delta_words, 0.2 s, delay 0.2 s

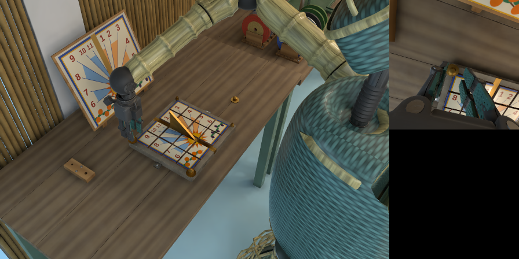R -218 1014 915, -1 100 0, 56 0 83, 35. Base. Camera 1095, 0 74 67, 100 0 0

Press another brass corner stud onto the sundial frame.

R right 31 up 11 away 77 cw 4 open 11
